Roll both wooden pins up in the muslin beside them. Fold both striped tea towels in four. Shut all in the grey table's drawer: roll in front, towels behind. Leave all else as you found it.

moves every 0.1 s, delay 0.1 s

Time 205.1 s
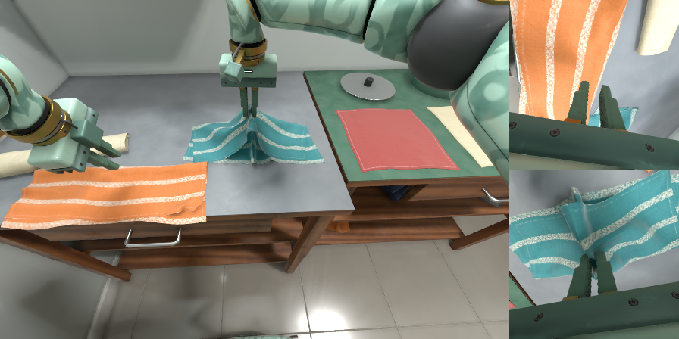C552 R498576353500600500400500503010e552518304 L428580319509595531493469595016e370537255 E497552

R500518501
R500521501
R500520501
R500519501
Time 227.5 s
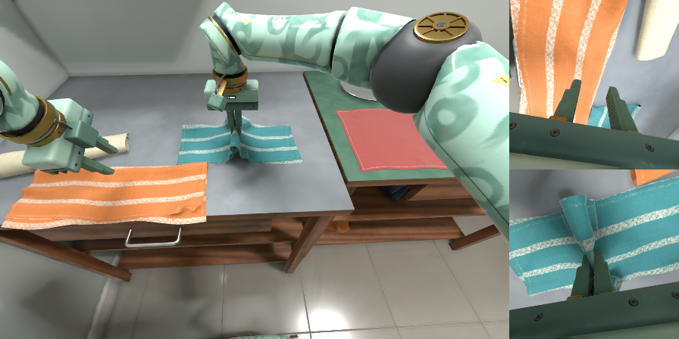C552 R489588350500600500400500500003e545525305 L426581319508595531493469595037e369538253 E497552

R500485499e496490494 L500485499e501484496
R501476498e493481490 L500476498501500500500e502477495
R501472498e491477488 L501472498e503475495
R500471499501500500500e490477488 L501471499e503474496
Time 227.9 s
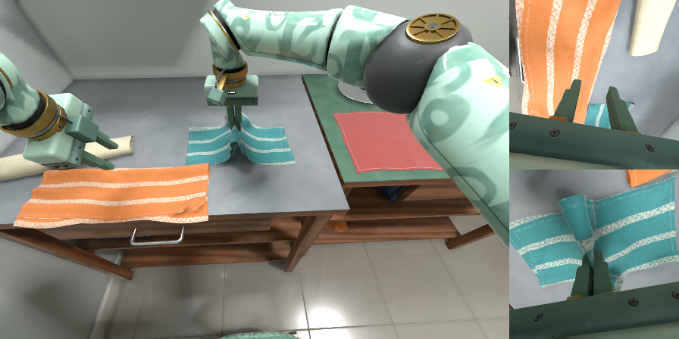C552 R489586353500600500400500500003e544527306 L426580322508594532493468595037e369538255 E497552

R500473500e489479487 L500473500e503475497
R500476500e487481487 L500476499e503475496
R500478500e484483486 L500478499e503476496
R500481500e481487486 L501480500e504477497
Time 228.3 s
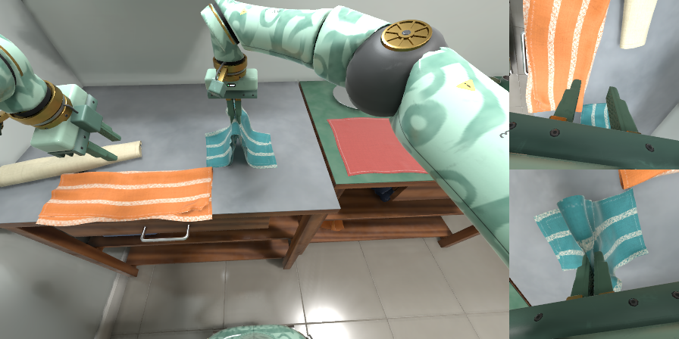C552 R488586359500600501400500500003e539528306 L426579328508594532493469595037e370538259 E497552

R500487500500500500500e479492485 L500485501e503480497
R500495500e484497491 L500494501499500500500e501489500
R500500500500500500500e493500497
Re498501501
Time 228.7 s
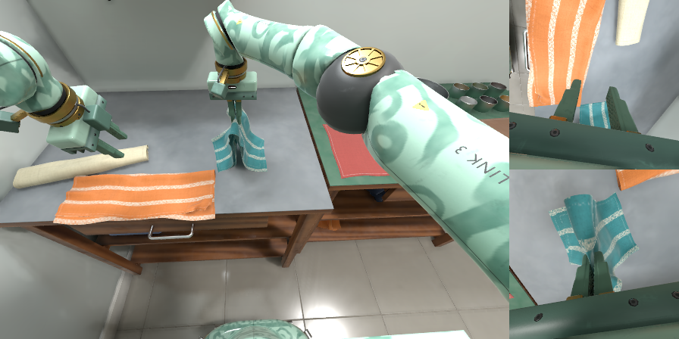C552 R488589363500600501400500500003e531532304 L425583332508595531493470595037e372538263 E497552

L500498500
R500497498500500500500
hold
R500496499
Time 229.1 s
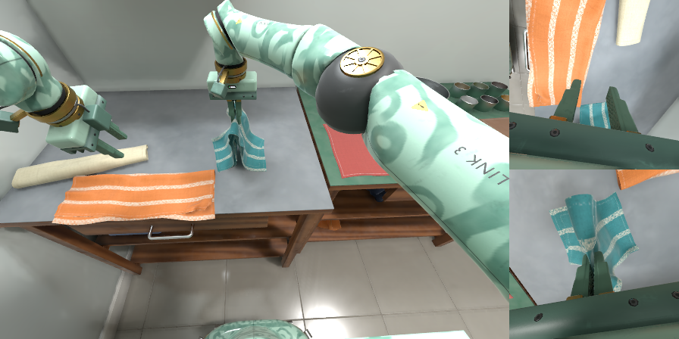C552 R488589362500600500400500500003e531532304 L425582332508595531493469595037e372538262 E497552

R501491499
R502483497
R503477495
R503472495
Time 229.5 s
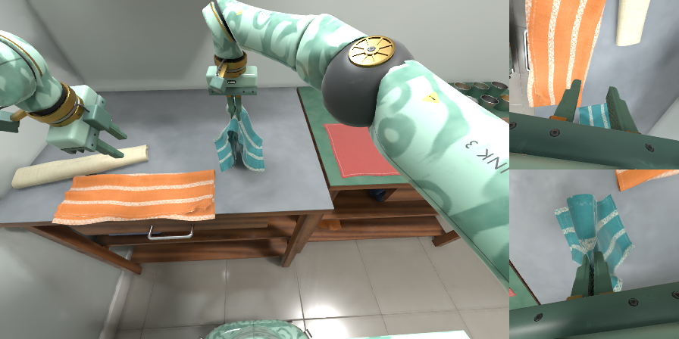C552 R488585362500600500400500500003e532529304 L425582332508595531493469595037e372537262 E497552

R503470495
R502474495
R502480496
R502487497
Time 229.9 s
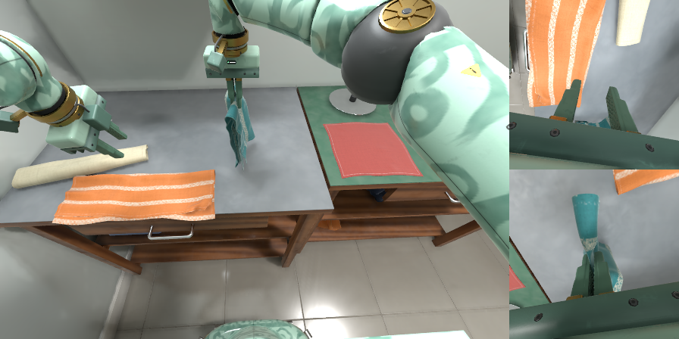C552 R489574360500600500400500500003e536522304 L425582332508595531493469595037e372537262 E497552

hold
hold
hold
hold
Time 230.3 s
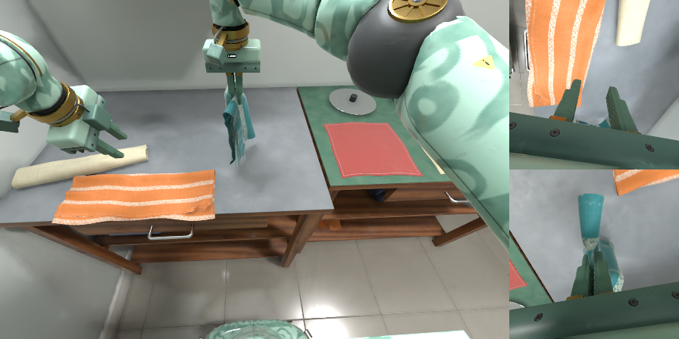C552 R490572360500600500400500500003e536520304 L425582332508595531493469595037e372537262 E497552

hold
hold
hold
hold
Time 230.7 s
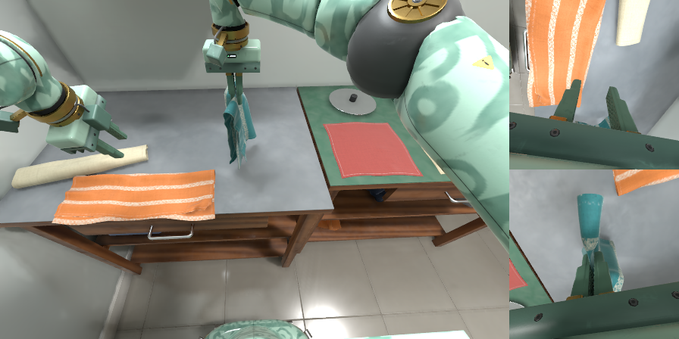C552 R490572360500600500400500500003e536520304 L425582332508595531493469595037e372537262 E497552

hold
hold
hold
hold
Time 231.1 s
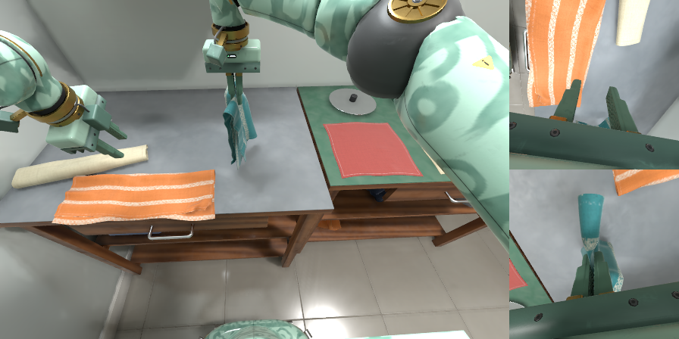C552 R490572360500600500400500500003e536520304 L425582332508595531493469595037e372537262 E497552

hold
hold
hold
hold
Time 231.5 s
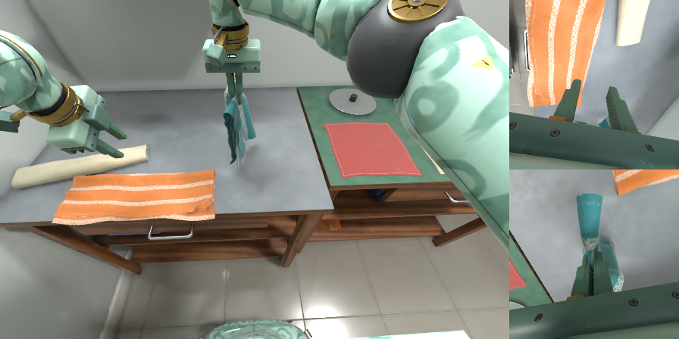C552 R490572360500600500400500500003e536520304 L425582332508595531493469595037e372537262 E497552

hold
hold
hold
hold
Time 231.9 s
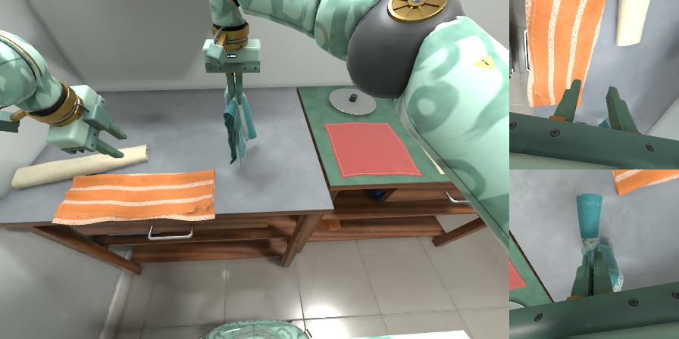C552 R490572360500600500400500500003e536520304 L425582332508595531493469595037e372537262 E497552

hold
hold
hold
hold
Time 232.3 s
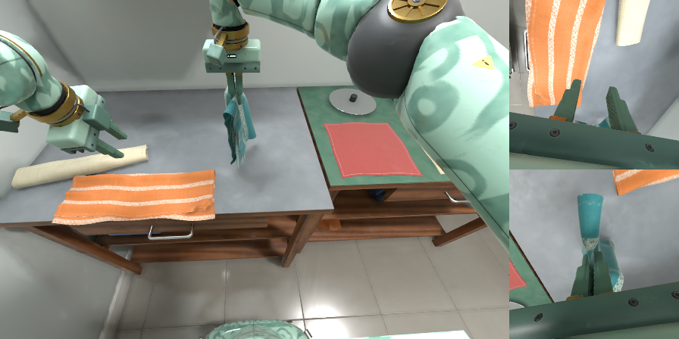C552 R490572360500600500400500500003e536520304 L425582332508595531493469595037e372537262 E497552

hold
hold
hold
hold
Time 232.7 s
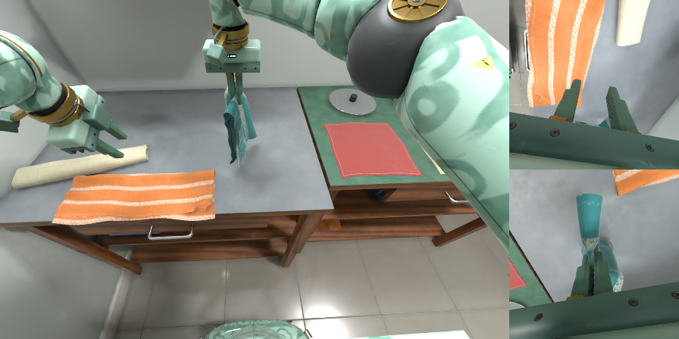C552 R490572360500600500400500500003e536520304 L425582332508595531493469595037e372537262 E497552

hold
hold
hold
B495502500
B484506500
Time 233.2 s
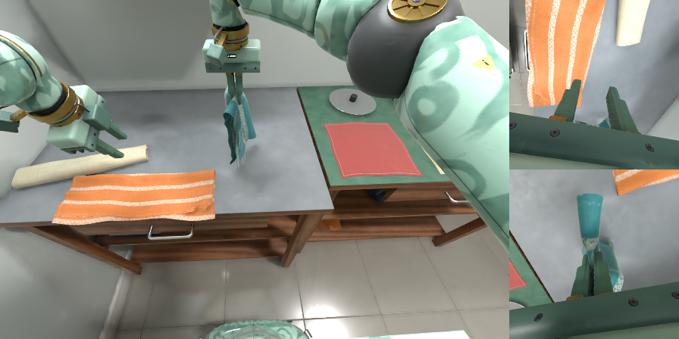C552 R490572360500600500400500500003e536520304 L425582332508595531493469595037e372537262 E497552

B471511500
B460516499
B453519499
B450520499
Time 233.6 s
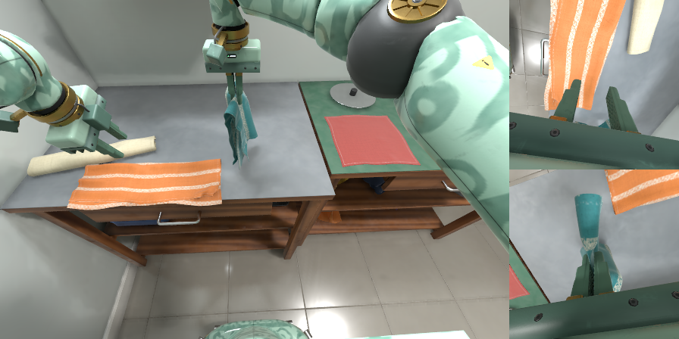C552 R490572360500600500400500500003e537520307 L425582332508595531493469595037e372537265 E497552

B450519500
B455518500
B463514500
B475510499
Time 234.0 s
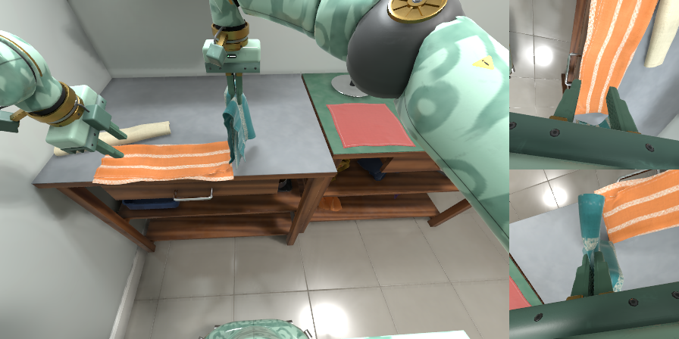C552 R490571360500600501400500500003e537520307 L425582332508595531493469595037e372538265 E497552

hold
hold
hold
hold
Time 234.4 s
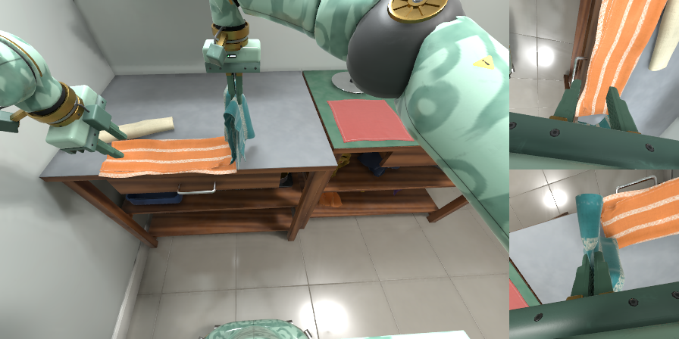C552 R490572360500600500400500500003e536520304 L425582332508595531493470595037e371537261 E497552

hold
hold
hold
hold
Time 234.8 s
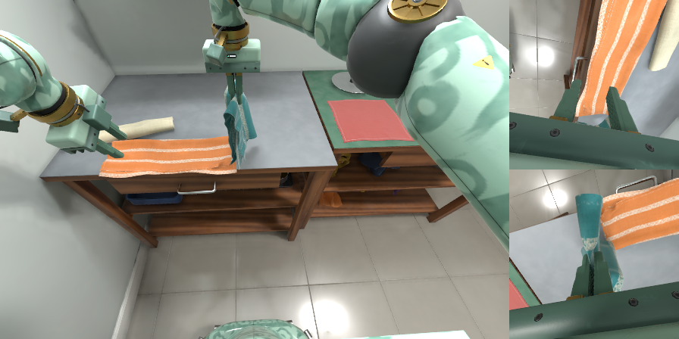C552 R490572360500600500400500500003e536520304 L425582332508595531493469595037e372537262 E497552

hold
hold
hold
hold
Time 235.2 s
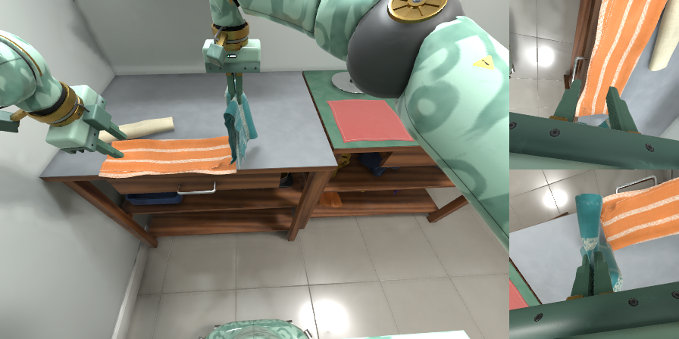C552 R490572360500600500400500500003e536520304 L425582332508595531493469595037e372537262 E497552

hold
hold
hold
hold
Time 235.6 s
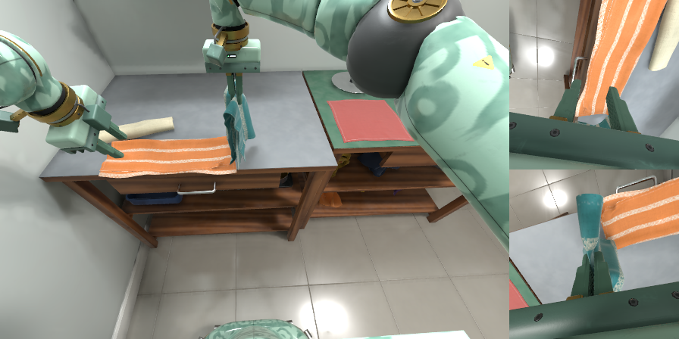C552 R490572360500600500400500500003e536520304 L425582332508595531493469595037e372537262 E497552

hold
hold
hold
hold
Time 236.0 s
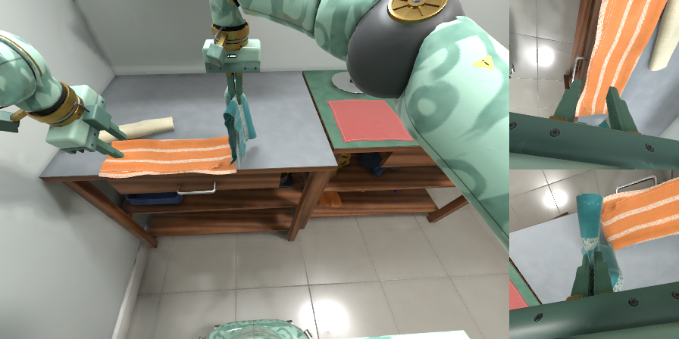C552 R490572360500600500400500500003e536520304 L425582332508595531493469595037e372537262 E497552

hold
hold
hold
hold
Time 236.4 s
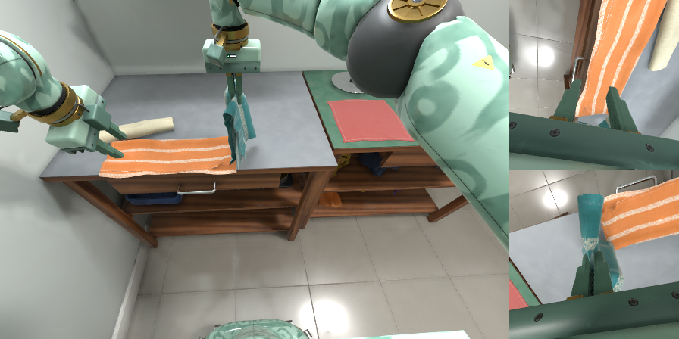C552 R490572360500600500400500500003e536520304 L425582332508595531493469595037e372537262 E497552

hold
hold
hold
hold
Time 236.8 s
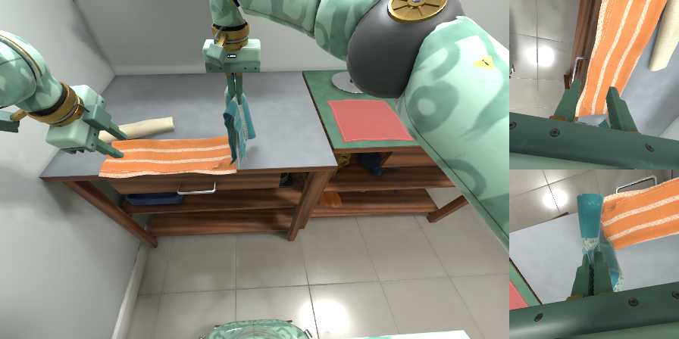C552 R490572360500600500400500500003e536520304 L425582332508595531493469595037e372537262 E497552

hold
hold
hold
hold
hold
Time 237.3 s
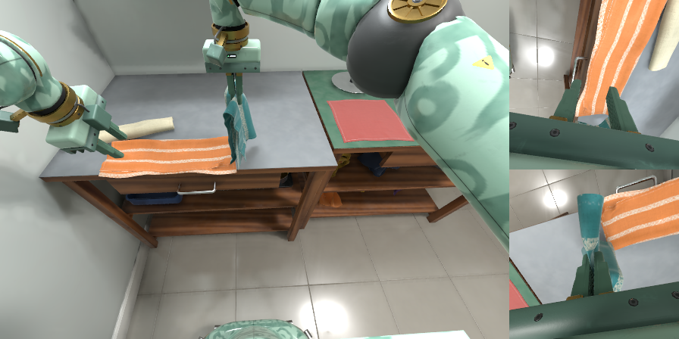C552 R490572360500600500400500500003e536520304 L425582332508595531493469595037e372537262 E497552

R503499498 L502503499501500500497
R507499497 L504507498503499500500
R513499495 L507513498505499500500
R518498492 L510519498507499500500
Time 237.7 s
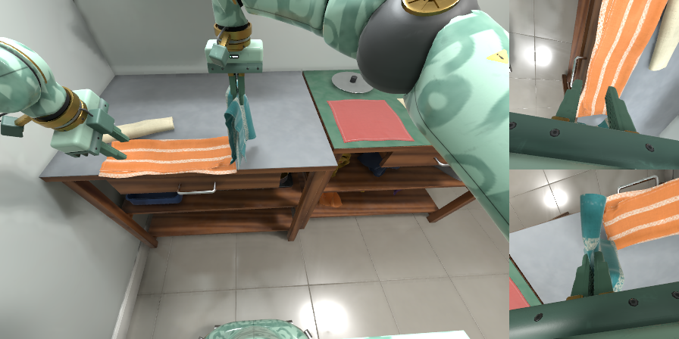C552 R491572359500600500400500500003e539519305 L426584331508594534492467594034e371538262 E497552

R522498491499499500500 L513525497509499501500
R524498490 L514528497511498501500
R524499489499499500500 L516531497512498500500
R524499489 L516532497513498500500
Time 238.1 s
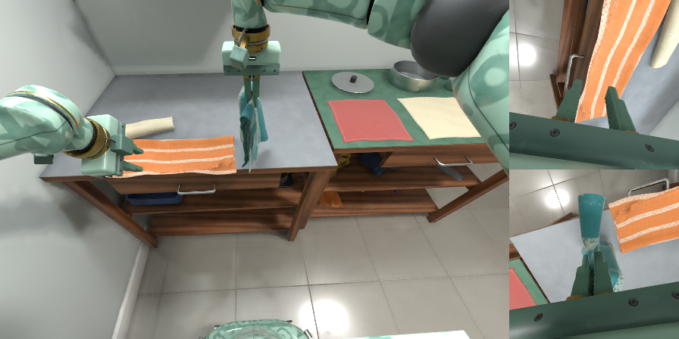C552 R500571356500600500400500499003e552515307 L432595331506589546491455589034e371543261 E497552

R525499489 L517533497513498501500
R525499487500499500500 L516531498513499501500
R527500486 L515530499512499500500
R529500484499499500500 L513527500511499500500
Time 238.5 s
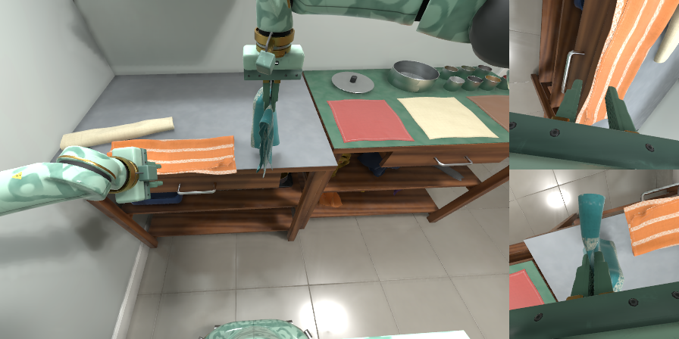C552 R510571351500600501400500498003e566513306 L438609330505579561490440579034e373553261 E497552

R532500483 L511526502511500501500
R533501482499499500500 L510525503511502502500
R533502481 L511525502510503502500
R532501480 L510526502510504502500
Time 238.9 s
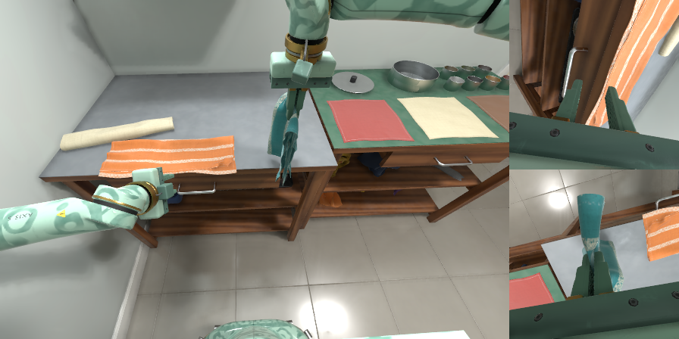C552 R524572344499600500400499497003e582512303 L443620330505569572491428569034e376563262 E497552

R532501481 L510526502511505503500e509519500
R531501482499499499500 L510526502511506503500e510518500
R528502483 L510524502511506503500e510518499
R525501485500499500500 L509523502510506503500
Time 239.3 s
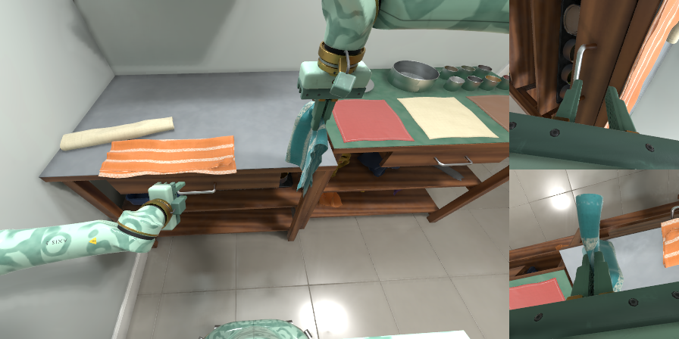C552 R536572336500600500400500496003e596512297 L448631331508558581499419558034e380571262 E497552

R522501487 L508519501508506503500
R518500489 L506516501507505502500
R513500492 L505511500505503501500
R508500494 L502508500503502501500
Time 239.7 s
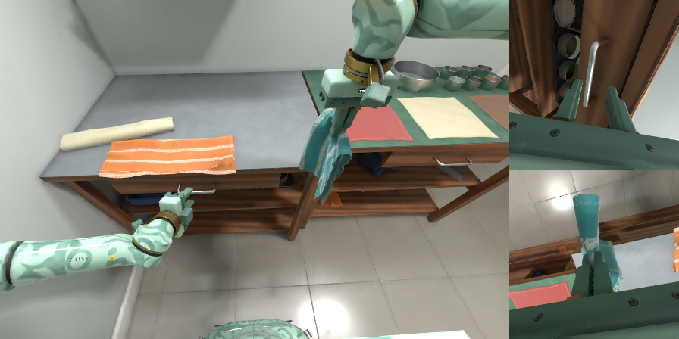C552 R545573331499600500400499495003e605512292 L451639332513549586506413548034e384577261 E497552

L501503500
hold
hold
hold
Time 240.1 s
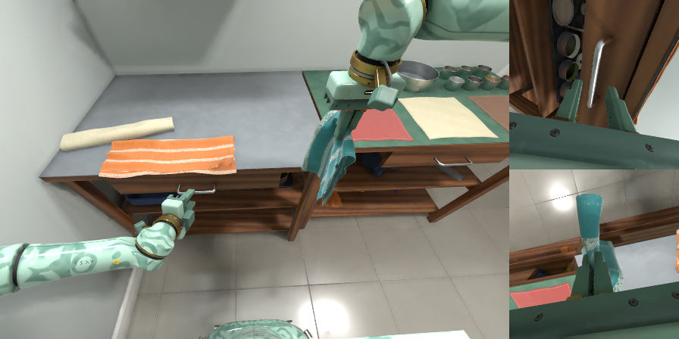C552 R546573331499600500400499495003e607512291 L452640332514547587507412547034e385579261 E497552

hold
hold
hold
hold
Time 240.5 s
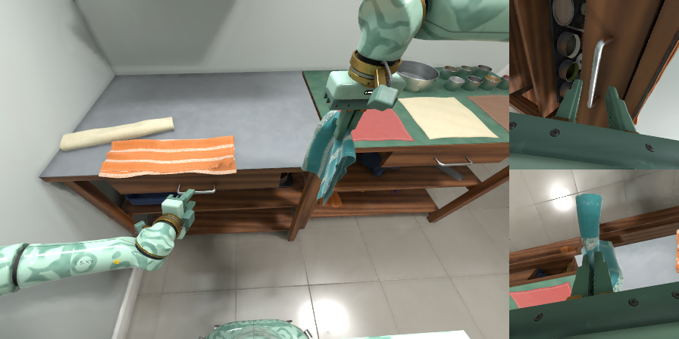C552 R546573331499600500400499495003e607512291 L452640332514547587507412547034e385579261 E497552

hold
hold
hold
L500501503
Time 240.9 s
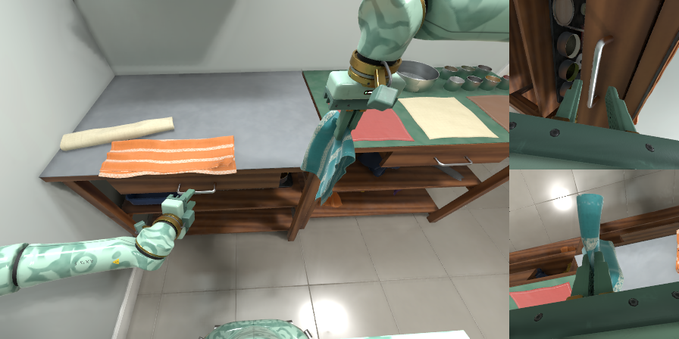C552 R546573331499600500400499495003e607512291 L452640332514547587507412547034e385579261 E497552

L501503507501499498500
L502505511501499497500
L502507514500499496500
L502508516500498496500
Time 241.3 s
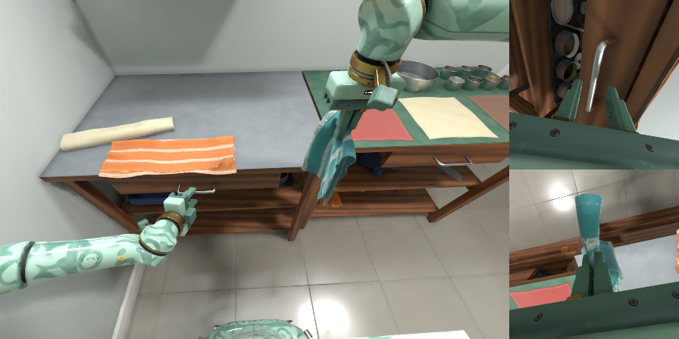C552 R546573331499600500400499495003e607512291 L452642335514546587504411546034e386580262 E497552

L502508515500498496500
L501506511500499497500
L501504508500499498500
L500502504
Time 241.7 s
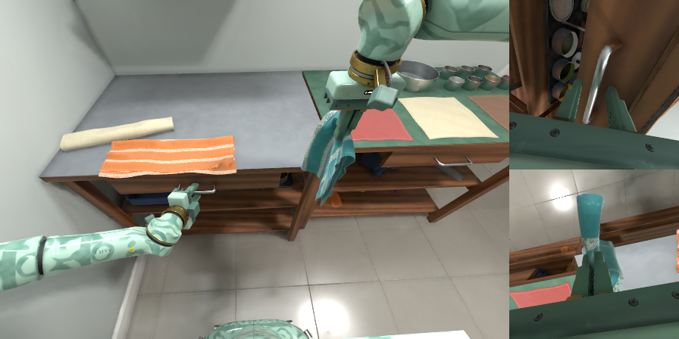C552 R546573331499600500400499495003e607512291 L453645341515546588499411546034e390582264 E497552

L501500501500500499500
hold
hold
hold
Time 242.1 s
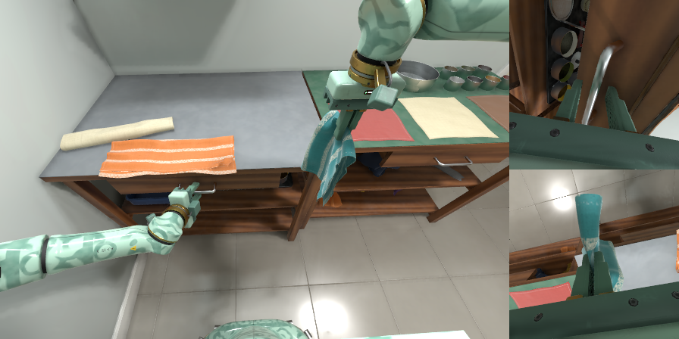C552 R546573331499600500400499495003e607512291 L453645342515546588498411546034e390582264 E497552

L500500500500500500467
hold
hold
L500499499
Le500497503
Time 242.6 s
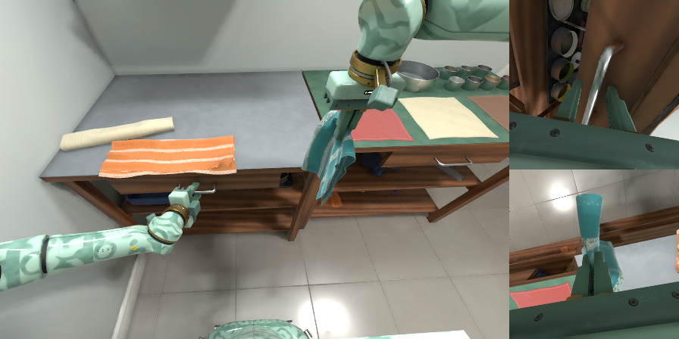C552 R546573331499600500400499495003e607512291 L453645342515546588498412547034e390582264 E497552

hold
hold
hold
hold
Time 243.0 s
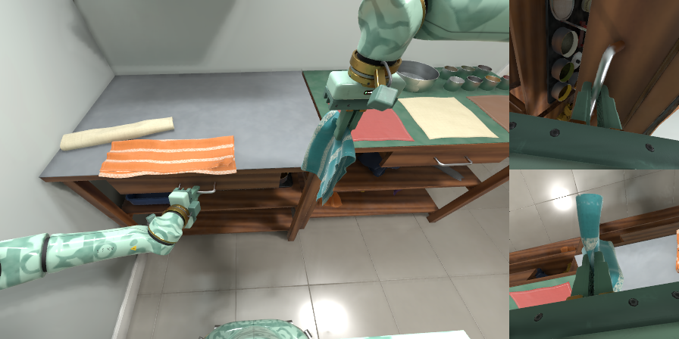C552 R546573331499600500400499495003e607512291 L453646342515546588498412547010e390582265 E497552

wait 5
L500499499
L500499497
L500499494
L500499490
L500500487
L500500485
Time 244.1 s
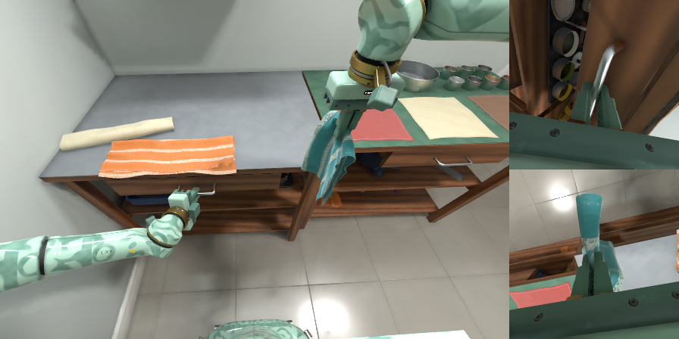C552 R546573331499600500400499495003e607512290 L453646339515546588498412547010e390582264 E497552

L500500483
L501500480
L501500478
L501500475
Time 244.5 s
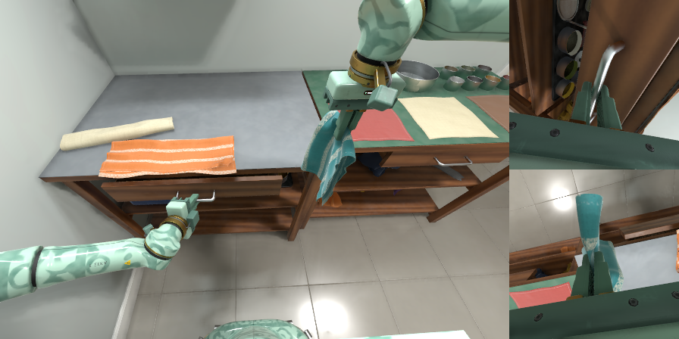C552 R546573331499600500400499495003e607512290 L454646333515546588498411546010e388583261 E497552

L501500474
L501500473e495501490
L501500471
L501500470
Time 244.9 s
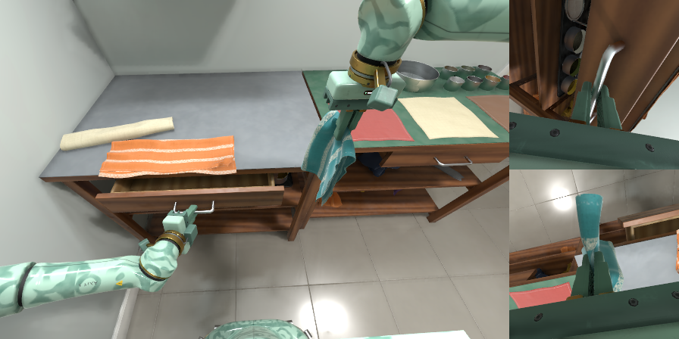C552 R546573331499600500400499495003e607512291 L454646322515545588497411546010e386584256 E497552

L501500470
L501500471
L501501471
L501501472e497502489
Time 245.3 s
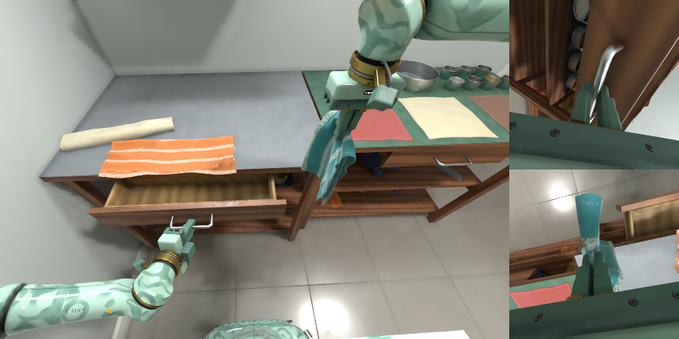C552 R546573331499600500400499495003e607512291 L455645310515545588497411546010e384586250 E497552

R500499499 L501501473e498501491
L501501475
L501501477
L501501478
